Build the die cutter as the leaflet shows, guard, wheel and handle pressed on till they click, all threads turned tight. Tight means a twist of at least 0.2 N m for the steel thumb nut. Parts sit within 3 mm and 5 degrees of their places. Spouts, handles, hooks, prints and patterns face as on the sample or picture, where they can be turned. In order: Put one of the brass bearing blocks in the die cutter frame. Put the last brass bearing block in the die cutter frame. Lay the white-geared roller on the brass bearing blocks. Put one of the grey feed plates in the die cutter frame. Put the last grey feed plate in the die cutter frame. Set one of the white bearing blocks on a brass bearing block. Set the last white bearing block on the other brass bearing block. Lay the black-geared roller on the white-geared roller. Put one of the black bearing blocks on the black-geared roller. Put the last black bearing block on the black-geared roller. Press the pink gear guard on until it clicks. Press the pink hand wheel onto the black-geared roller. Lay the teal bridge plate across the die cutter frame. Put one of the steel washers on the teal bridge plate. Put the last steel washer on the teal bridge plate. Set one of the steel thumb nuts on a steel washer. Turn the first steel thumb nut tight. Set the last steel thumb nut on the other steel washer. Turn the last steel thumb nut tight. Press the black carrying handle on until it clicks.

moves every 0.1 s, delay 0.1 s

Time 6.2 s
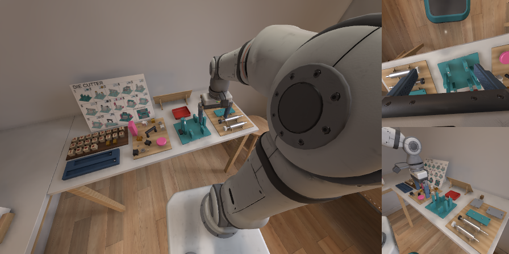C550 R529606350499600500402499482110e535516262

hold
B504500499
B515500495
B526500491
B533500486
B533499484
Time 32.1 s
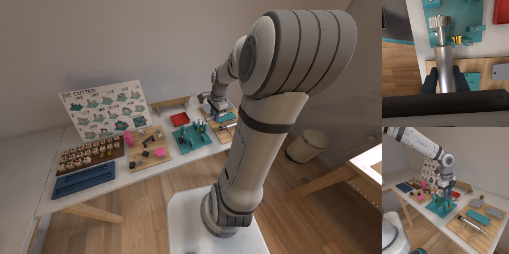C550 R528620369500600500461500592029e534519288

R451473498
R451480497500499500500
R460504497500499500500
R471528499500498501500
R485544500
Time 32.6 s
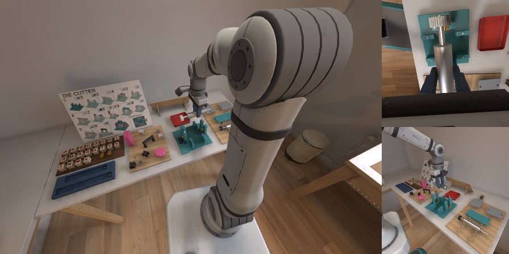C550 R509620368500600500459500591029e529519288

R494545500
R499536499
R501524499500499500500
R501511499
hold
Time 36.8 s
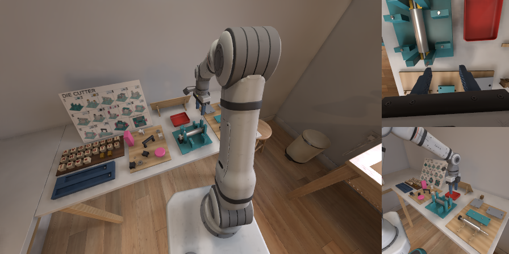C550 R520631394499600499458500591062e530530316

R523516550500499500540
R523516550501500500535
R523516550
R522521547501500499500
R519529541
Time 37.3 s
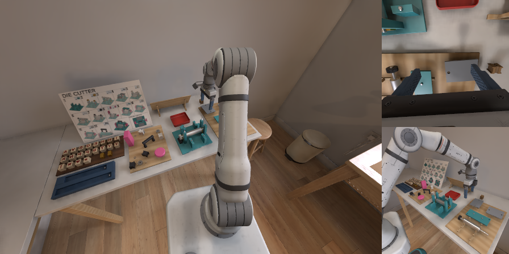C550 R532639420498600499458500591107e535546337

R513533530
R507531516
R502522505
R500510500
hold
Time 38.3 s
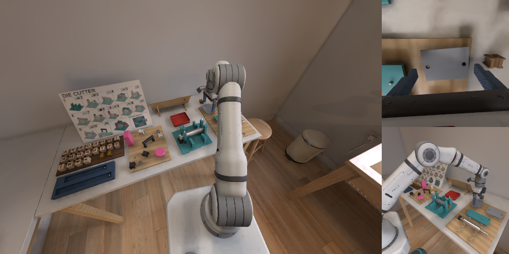C550 R537654431499600500458500591110e536557347

R499515501
R499512500
R500507499
hold
R500500500
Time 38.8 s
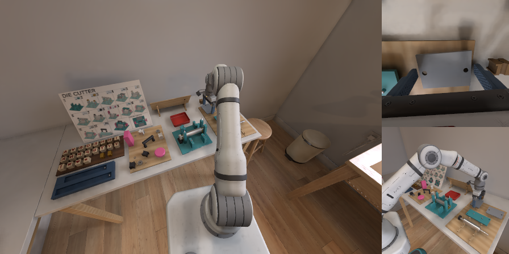C550 R536660431499600500458500591110e536560349

R500500500500501500460
R500500500500501500460
R500500500500500500460
R500499500500500500460
R500497500500499500490
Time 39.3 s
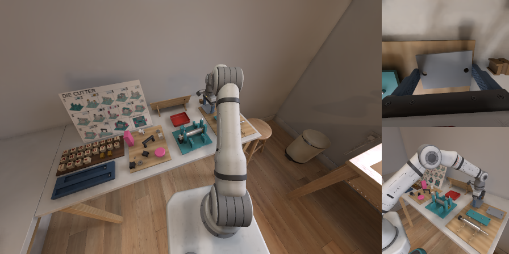C550 R536660431499600500458500591099e536560349

R500487499500495500490
R499476498500491500490
R497468495500486500500
R494466491500483500500
R490469485500481500500
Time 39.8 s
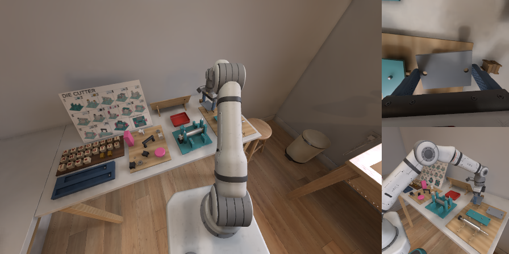C550 R535649429499600500442500581099e536554344

R486473479500480500500
R482479474500480500500
R479482470500481500500
R478485466499481500500
R476486465499480500500
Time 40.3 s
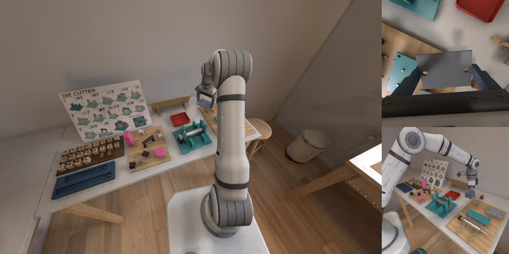C550 R525637414500600500415500553099e531540331

R476487465499480501500
R476487465500481501500
R477487465500481500500
R477487465500481500500
R477488466499481500500
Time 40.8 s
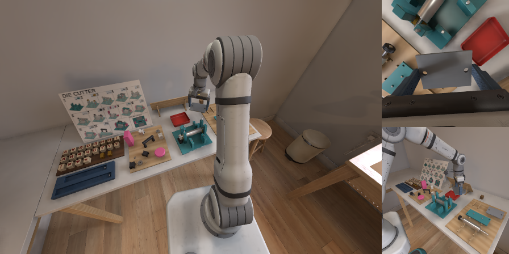C550 R513631397499600500403499523099e527530316

R478490467499481500500
R480496471500481500500
R483503475500480500500
R487513480499480500500
R490521486499481501500
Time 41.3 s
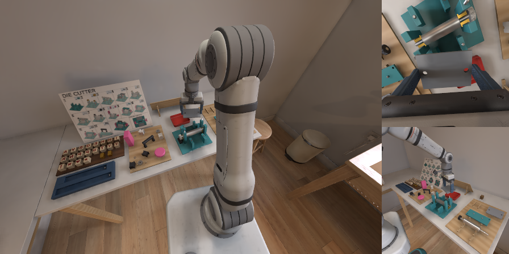C550 R504631383500600500401500487099e524525306

R494530491500481501500
R497534495500482500500
R499532498500485500500
R500525500500490500500
R501513500500495500500
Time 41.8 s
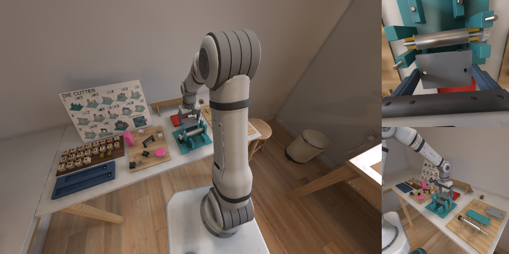C550 R502647380499600499408499460099e522528312

R501504500
R500500500
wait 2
R500502500
R499504500
R499506499
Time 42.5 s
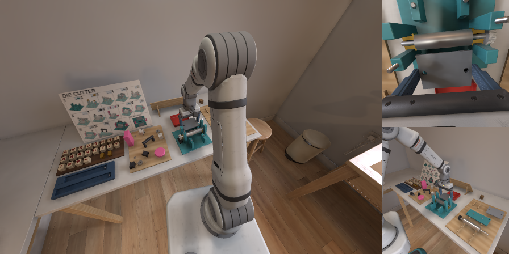C550 R502649380499600499409499459099e522529313

R500506499
hold
hold
hold
R500500500500500500511
hold
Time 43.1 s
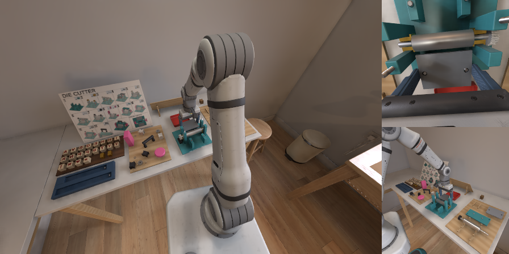C550 R502650380499600499409499459099e521530314

hold
hold
R500498500
R502489501
R506480505
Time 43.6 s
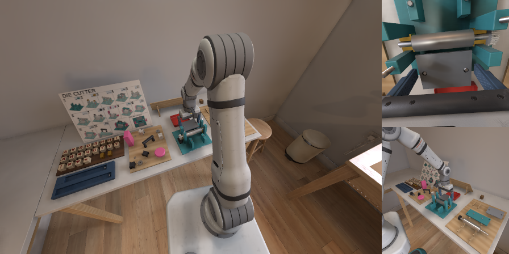C550 R502650380499600499409499459110e522529313

R518480515
R530487526
R538496533
R540501535
R540504535
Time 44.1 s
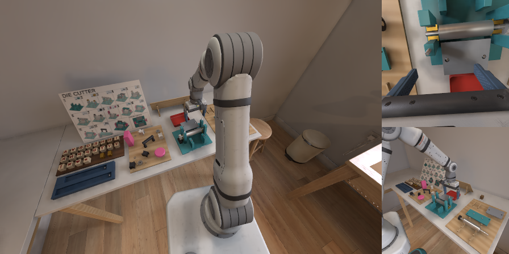C550 R517643393499600499409499459110e528531319

R540505535
R540505534
R540505534
R541505534
R541504535501501500500
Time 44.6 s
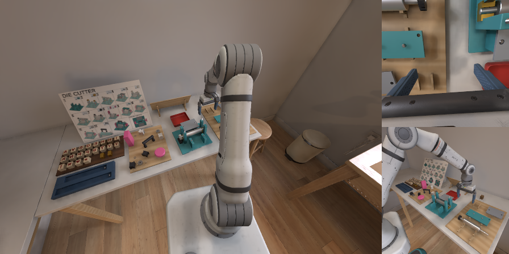C550 R536646410499600499409499459110e537541332

R540504535
R540504534
R540505535
R540505535
R539506534
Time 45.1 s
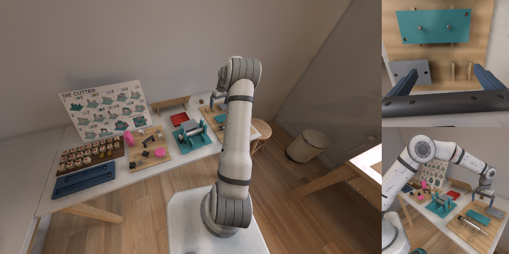C550 R557648428499600500409498459110e547556345

R536508531
R527512523
R517514514
R508509506
hold
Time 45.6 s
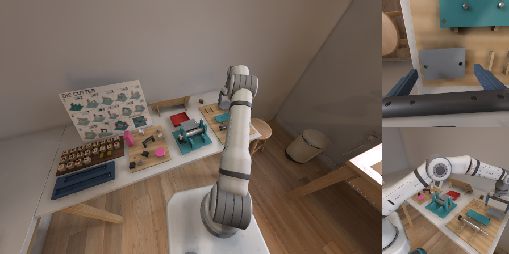C550 R571653440499600500409499459110e554570353

hold
hold
hold
R499506500
R499512499500501500500
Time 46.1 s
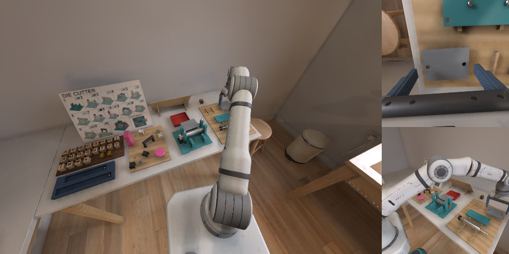C550 R571654441499600500409499459110e554570353

R499515499
R499513500
R499509500
R500505500
hold
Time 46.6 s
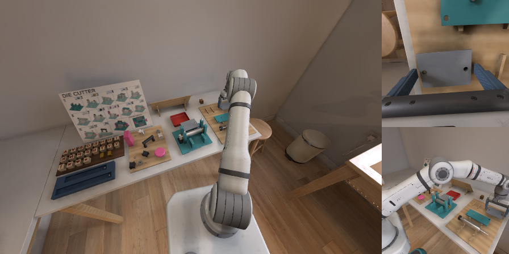C550 R571660440499600500408499460110e554573354

R500500500500500500460
R500500500500500500460
R500500499500500500460
R500500499500500500460
R500500500500500500490
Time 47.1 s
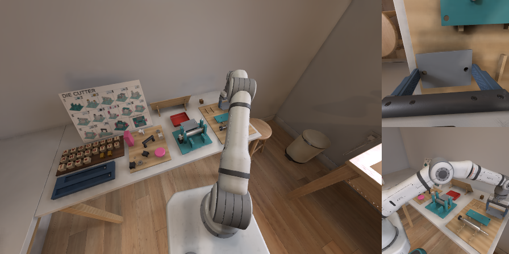C550 R571660440499600500408499460099e554572354

R500500500500500500490
R500498500500500500490
R499488498
R497476496
R490466485
R483464474
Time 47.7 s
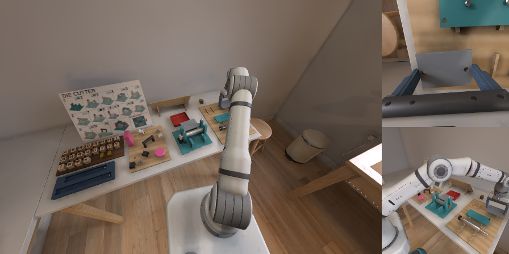C550 R569652438499600500408499460099e553566350

R476469464
R472477459
R470483456
R470484455
R470484455
